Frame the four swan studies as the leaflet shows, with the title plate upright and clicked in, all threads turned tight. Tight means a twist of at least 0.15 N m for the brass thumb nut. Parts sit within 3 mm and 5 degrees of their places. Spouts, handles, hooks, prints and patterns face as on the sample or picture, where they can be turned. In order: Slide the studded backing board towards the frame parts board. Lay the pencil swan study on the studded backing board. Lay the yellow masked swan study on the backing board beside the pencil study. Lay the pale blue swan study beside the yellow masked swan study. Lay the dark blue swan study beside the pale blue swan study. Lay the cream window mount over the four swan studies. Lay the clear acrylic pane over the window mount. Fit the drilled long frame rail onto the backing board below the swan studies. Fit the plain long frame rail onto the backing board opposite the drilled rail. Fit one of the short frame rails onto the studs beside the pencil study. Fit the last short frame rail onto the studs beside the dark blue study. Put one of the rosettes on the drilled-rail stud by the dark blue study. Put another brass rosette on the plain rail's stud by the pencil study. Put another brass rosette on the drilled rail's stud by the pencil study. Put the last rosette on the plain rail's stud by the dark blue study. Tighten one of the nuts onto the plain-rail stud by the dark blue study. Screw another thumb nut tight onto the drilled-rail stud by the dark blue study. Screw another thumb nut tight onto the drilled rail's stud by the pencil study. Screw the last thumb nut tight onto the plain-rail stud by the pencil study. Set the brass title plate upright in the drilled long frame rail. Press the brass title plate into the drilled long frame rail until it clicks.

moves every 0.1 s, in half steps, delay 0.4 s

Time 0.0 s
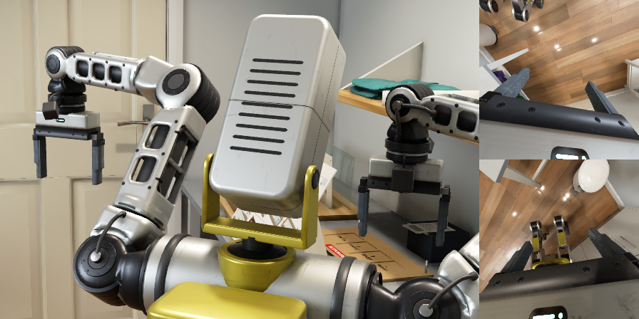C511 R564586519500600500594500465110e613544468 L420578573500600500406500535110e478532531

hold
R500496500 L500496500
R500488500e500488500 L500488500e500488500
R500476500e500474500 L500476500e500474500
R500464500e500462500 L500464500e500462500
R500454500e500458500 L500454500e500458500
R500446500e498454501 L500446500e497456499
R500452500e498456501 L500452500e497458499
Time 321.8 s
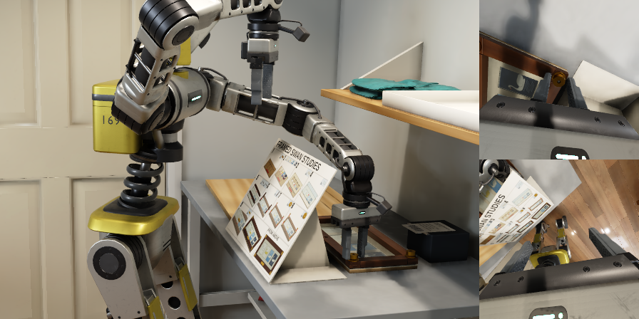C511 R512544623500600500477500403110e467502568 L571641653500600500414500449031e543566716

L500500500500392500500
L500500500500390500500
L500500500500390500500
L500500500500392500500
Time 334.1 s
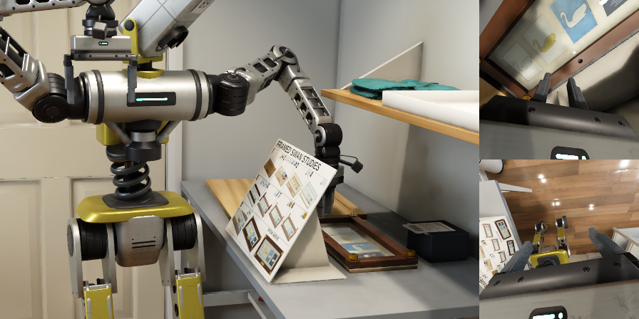C511 R429544601500600500407500464110e358502606 L561632708500600500436500423032e531533757

B494500498
B484500497
B472500495
B462500492
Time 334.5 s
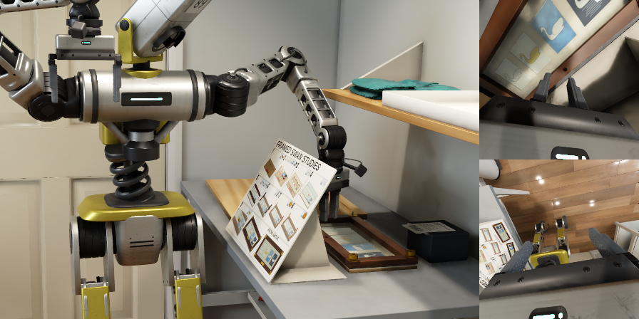C511 R422544603500600500404500471110e352502614 L562632700500600500430500428032e536533751

B453500490
B446501488
B440501487
B436501487
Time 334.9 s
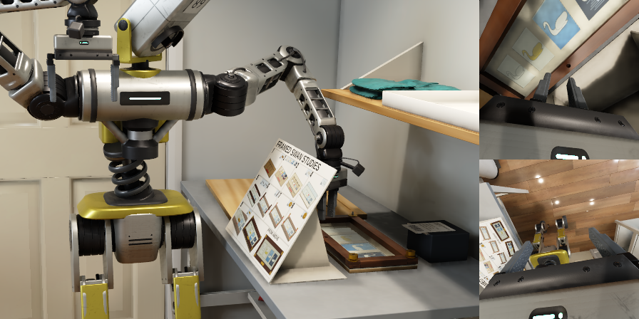C511 R420544608500600500404500472110e350502621 L560632705500600500430500429032e535532756

B434501486
B434501486
B435501486
B438501487
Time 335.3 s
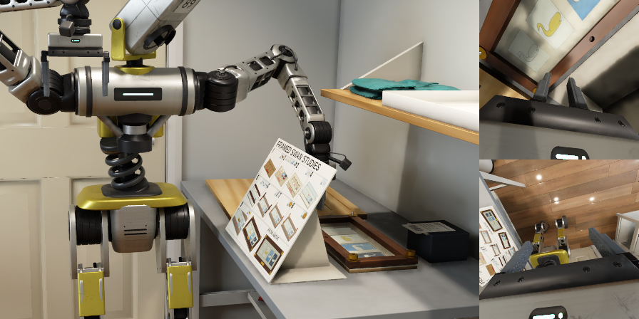C511 R411544631500600500403500475110e341502646 L555632723500600500427500431032e531532775

B443500488
B450500489
B459500491
B468501493
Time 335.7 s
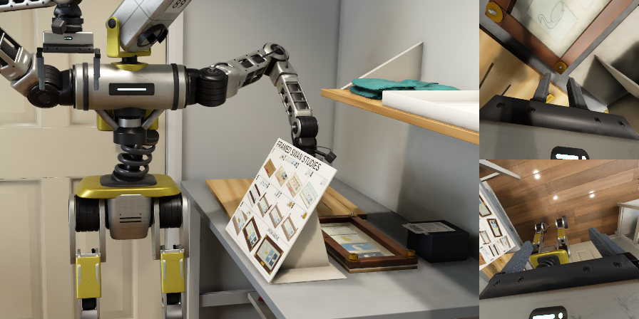C511 R401544661500600500402500479110e332502678 L548632746500600500424500435032e527532798

B478500495
B489500498
hold
hold
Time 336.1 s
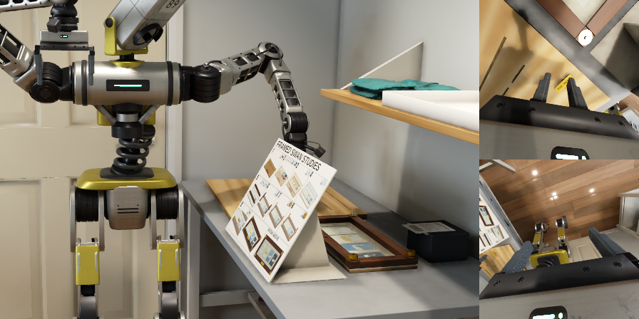C511 R394544684500600500401500483110e325502703 L544631764500600500422500437032e524532817

hold
hold
hold
hold
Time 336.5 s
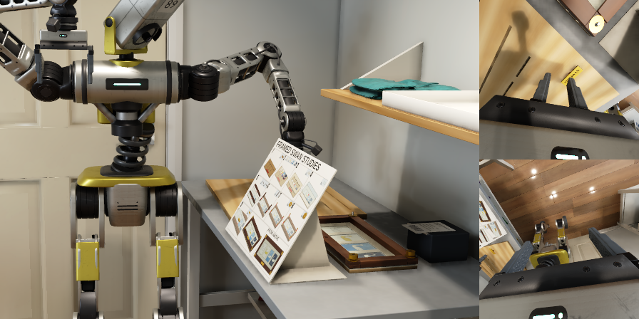C511 R392544690500600500401500484110e324502709 L543632769500600500422500438032e524532822

hold
B501500503
B503500512
B505500524
R502500499 B507500537
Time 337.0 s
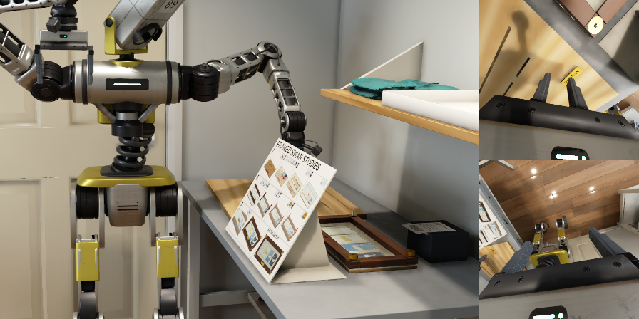C511 R392544689500600500401500484110e324502709 L543632768500600500422500438032e524532822

L501500502 B509500547
B511501557
B512501564
R502500499 L501500502 B513501570
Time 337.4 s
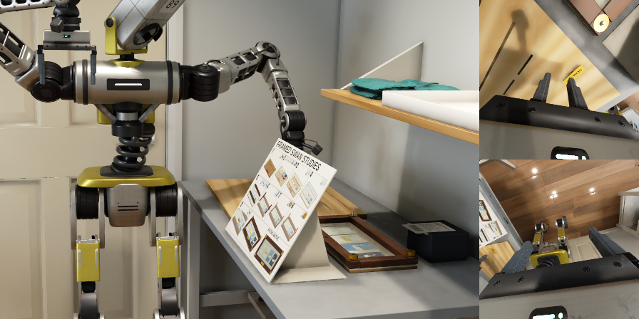C511 R395544687500600500402500480110e327502705 L543632771500600500424500435032e522532824

L499500503 B514501575
B515501577
B515501577
B515501576
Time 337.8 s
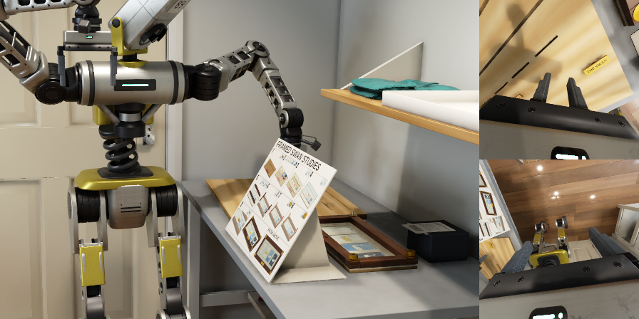C511 R411544680500600500407500464110e340502686 L543632788500600500436500423032e513532836

B514501572
B513501566
B511501559
B509500550
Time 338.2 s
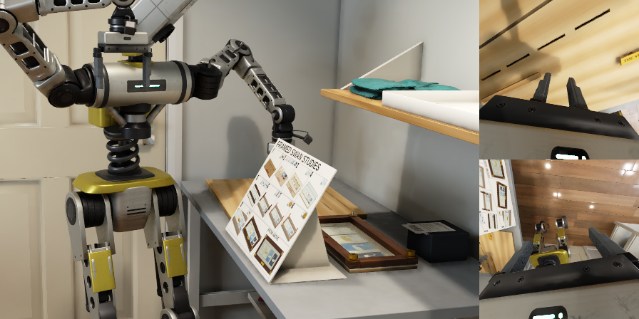C511 R433544675500600500417500444110e363502664 L537632810500600500455500411032e496532850

B507500539
L500500498 B505500528
B503500516
R498500500 L502500498
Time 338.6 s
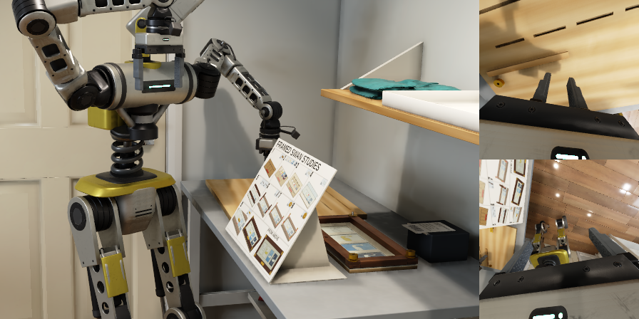C511 R454544674500600500430500428110e388502650 L528632828500600500474500403032e480532859

hold
hold
hold
hold
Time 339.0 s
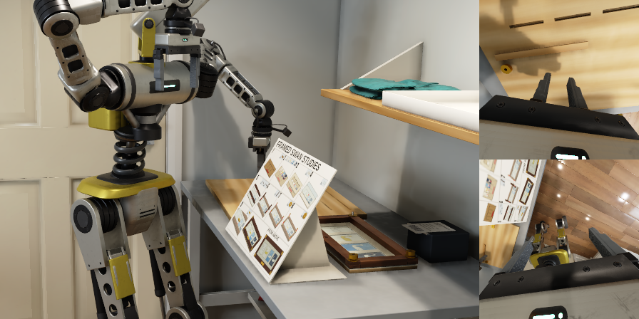C511 R463544675500600500437500422110e399502645 L523632835500600500483500401032e472532862

L491498517500494500500
L481498535500488500500
L477504557500480500500
L477510573500472500500e481474492
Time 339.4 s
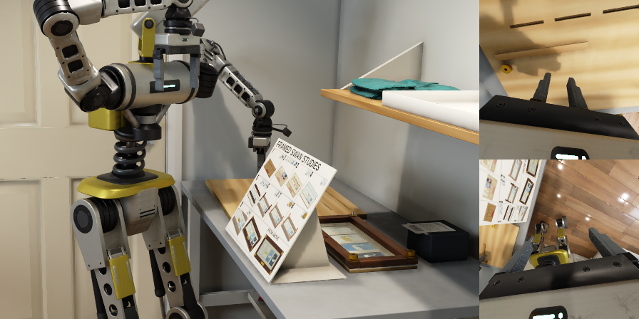C511 R463544675500600500437500422110e399502645 L523632835500600500483500401032e473532862

L486512583500468500500e508460489
L496514583500468500500e533464490
L506512575500472500500e525488497
L512508565500476500500
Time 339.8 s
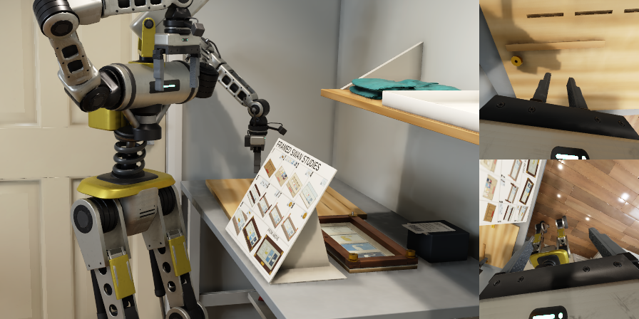C511 R463544675500600500437500422110e399502645 L519632844500600500495500400032e468531861

L513504547500480500500
L513504529500486500500
L507502514
hold
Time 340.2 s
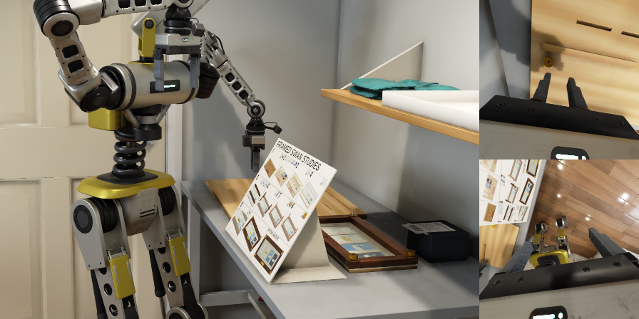C511 R463544675500600500437500422110e399502645 L519635861500600500517500401032e471525859

hold
hold
hold
L502518500502506500500
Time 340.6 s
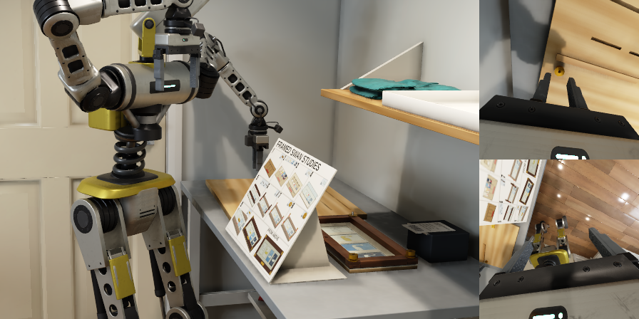C511 R463544675500600500437500422110e399502645 L521635866500600499525499403032e472527860

L506536501502514500500
L506542501500512500500
L502536500
L500520500
hold
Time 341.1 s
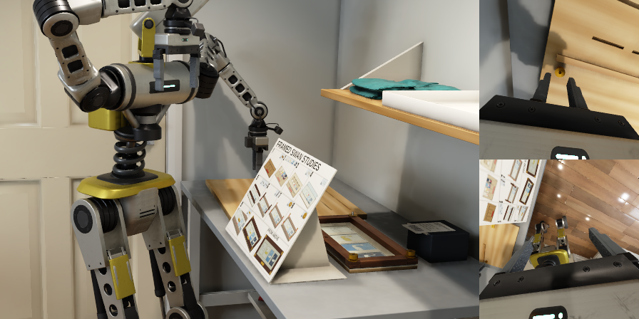C511 R463544675500600500437500422110e399502645 L521638866500600500522500402032e473528860

hold
L500500500500500500480
hold
hold
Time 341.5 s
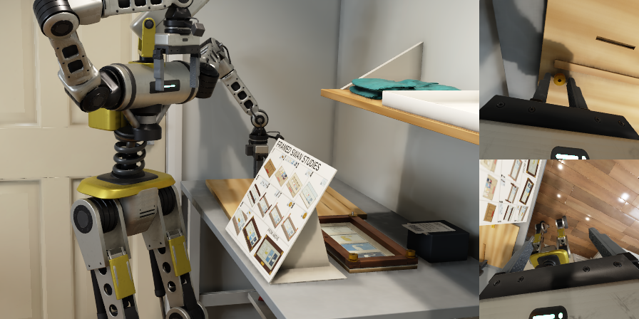C511 R463544675500600500437500422110e399502645 L522644867500600500518500402032e478532861

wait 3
L500478500e484492499
L501458496500502500500e472480497
L503456482500506500500
L510466461500510500500
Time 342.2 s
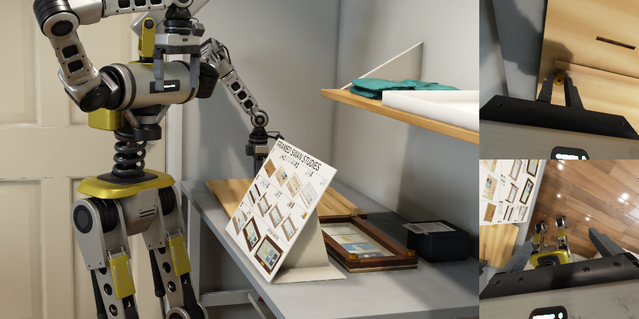C511 R463544675500600500437500422110e399502645 L522644867500600500518500402022e478532861

L519482434500516500500
L524496411500522500500
L526500397500526500500e544502496
L527500395498528500500e543510498
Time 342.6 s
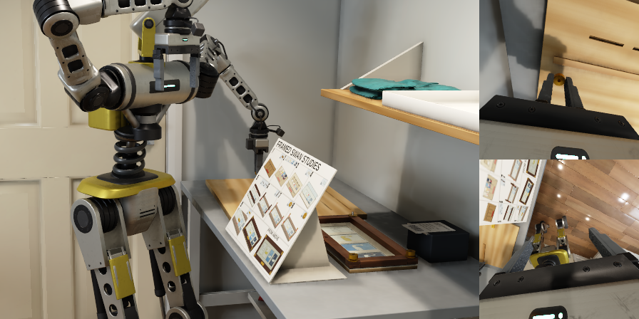C511 R463544675500600500437500422110e399502645 L522637865500600500516500401022e474529861

L527498395498526500500e547516497
L527498395500526500500e554522496
L525496395500528500500e558530493
L523494394498528500500e561534490
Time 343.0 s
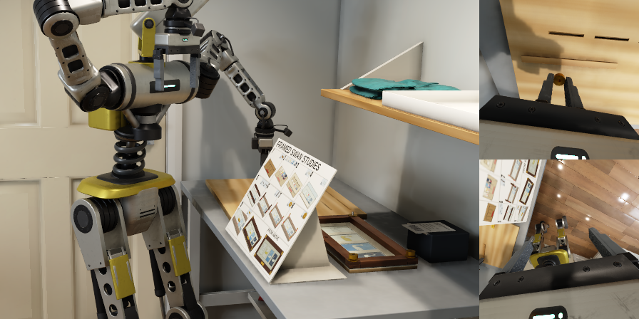C511 R463544675500600500437500422110e399502645 L527635847500600500501500400022e481526859

L523496394498526500500e566540486
L523496392500526500500e571546483
L521496392500526500500
L521496394500526500500
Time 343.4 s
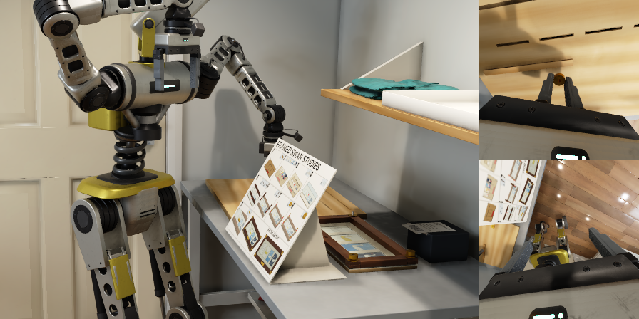C511 R463544675500600500437500422110e399502645 L532634824500600500481500402022e492530859

L521496394500526500500
L519498394498526500500
L519500394498526500500
L519500394500526500500
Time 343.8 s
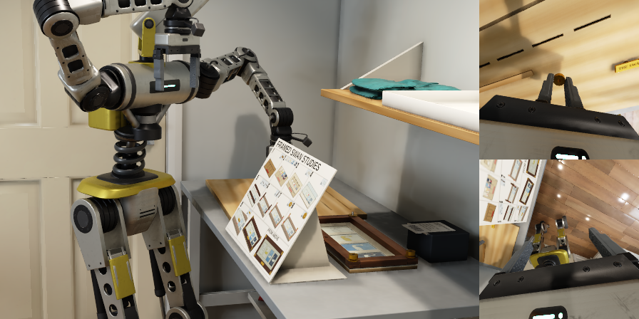C511 R463544675500600500437500422110e399502645 L537633801500600500461500408022e507540855

L517502393500528500500
L517504395500526500500
L515506401500524500500
L513508411500522500500e540528420
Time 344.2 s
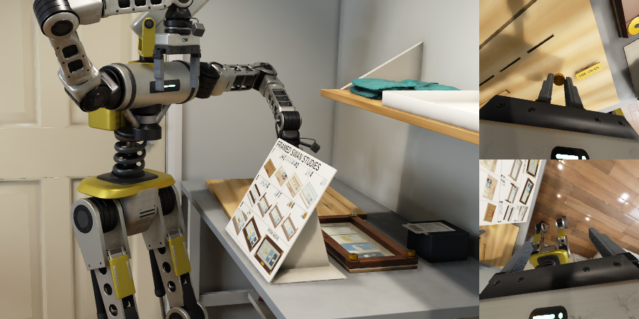C511 R463544675500600500437500422110e399502645 L542633778500600500444500417022e524552843

L509508433498516498500e526518438
L507506456498510498500e516508460
L504504480e506506481
L501500494500502500500
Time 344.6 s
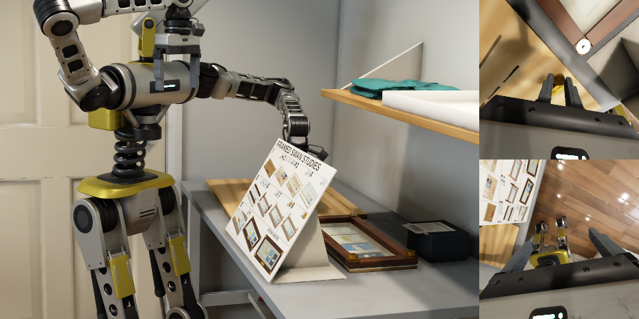C511 R463544675500600500437500422110e399502645 L545634756499600500429500430022e537562825

L500500500
hold
hold
hold
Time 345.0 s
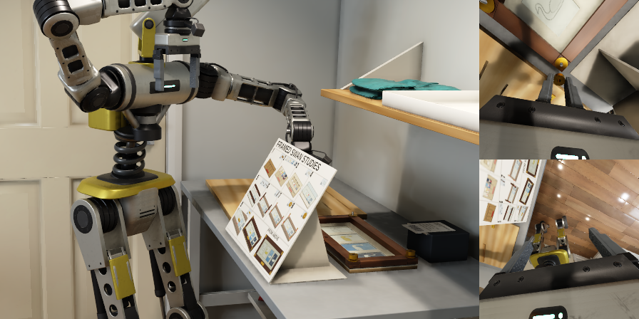C511 R463544675500600500437500422110e399502645 L547635745500600500423500436022e541565816

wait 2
L511502488
L521504478500500502500
L518508479
L510512490
L503514496
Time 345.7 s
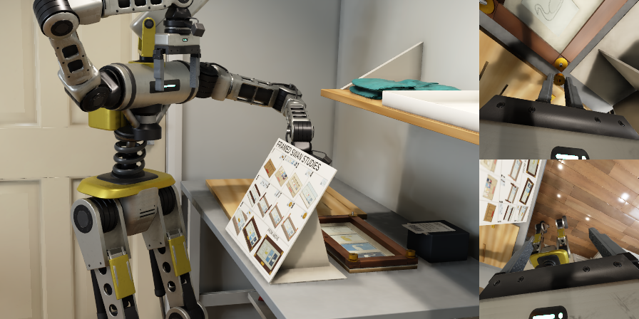C511 R463544675500600500437500422110e399502645 L547635745500600500423500436022e541565815

L500512500
L500512500
L500512500
L500508500
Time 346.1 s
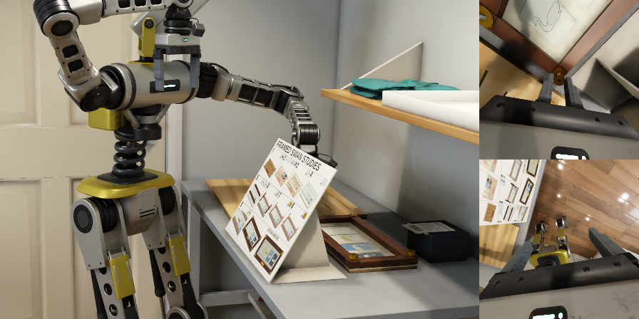C511 R463544675500600500437500422110e399502645 L550637741499600500423500436022e542567811

hold
hold
L500504500500542500500
L500504500500584500500
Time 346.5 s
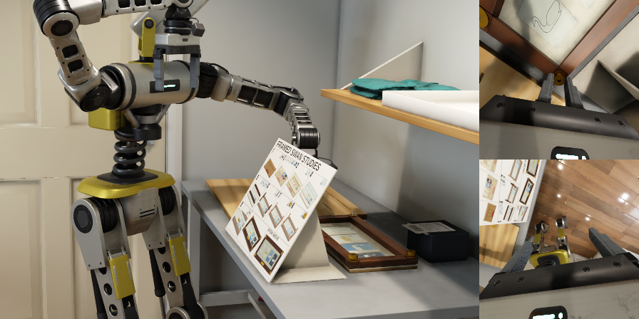C511 R463544675500600500437500422110e399502645 L550640741500600500423500436022e542568811

L500504500500600500500
L500504500500602498500
L500504500500602498500
L500504500500602500500e505488497
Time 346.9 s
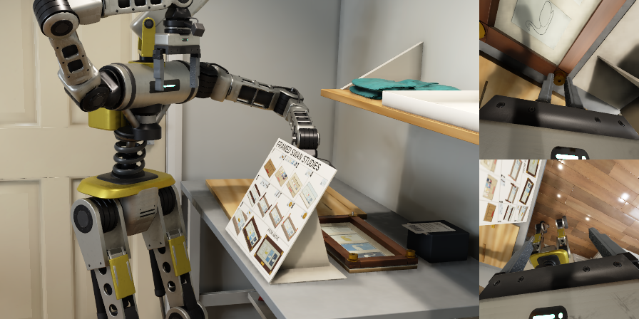C511 R463544675500600500437500422110e399502645 L550640741500600500411500454022e542568811

L500502500500602500500
L498502500500602500500
L498502500500602500500
L498502500500602500500
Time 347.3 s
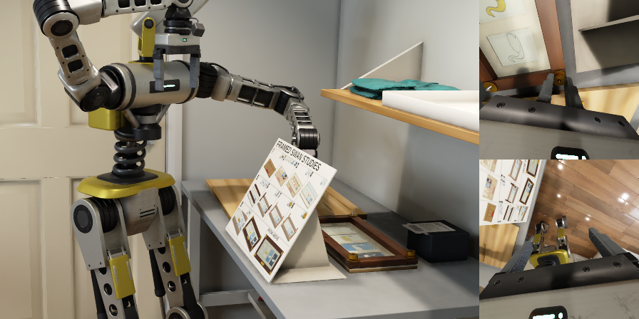C511 R463544675500600500437500422110e399502645 L550640741500600500404500526022e542567811

L498502500500602500500
L498502500500602500500
L498502500500602500500
L498502500500602500500
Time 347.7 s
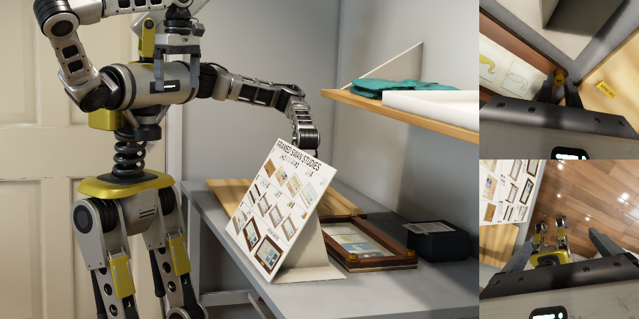C511 R463544675500600500437500422110e399502645 L551640741500600500448500585022e543565810

L498502500500602500500e503490496
L498502500500600500500
L498502500500600500500
L498502500500594500500
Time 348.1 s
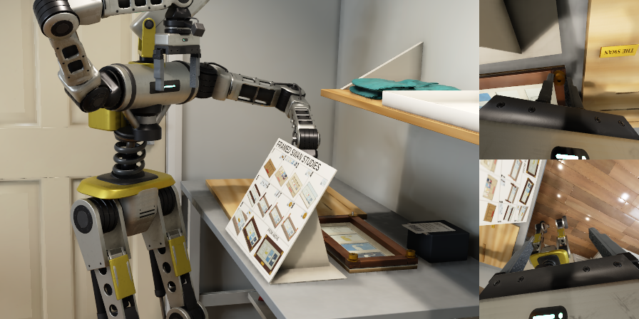C511 R463544675500600500437500422110e399502645 L551640741500600500521500598022e543564810

L498502500500560500500
L498502500500516500510
L500504500500460500509
L500502500500416500500
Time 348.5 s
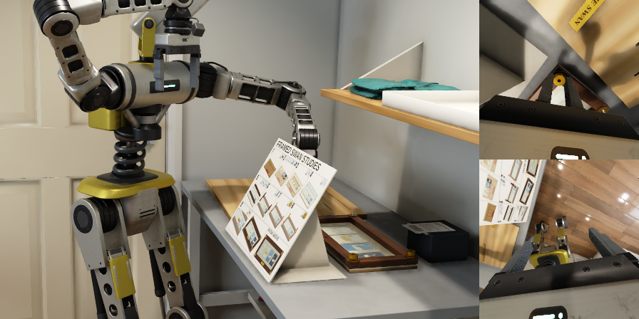C511 R463544675500600500437500422110e399502645 L551640741500600500582500557022e543562809

L502500500500398500500
L500500502500396500500e500500502
L502500500500394500500
L500498500500394500500
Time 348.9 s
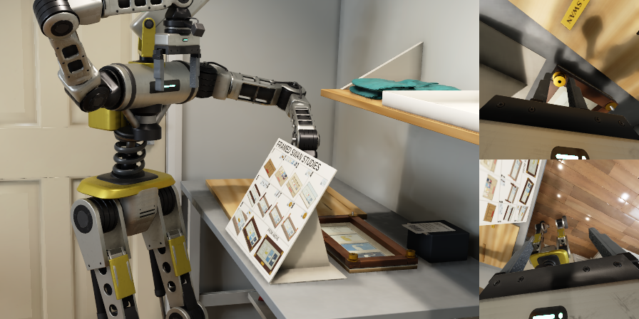C511 R463544675500600500437500422110e399502645 L550641741500600500580500561032e543562809

L500500500500394500500
L500500500500396500500
L500502500500396500500
L500502500500394500500
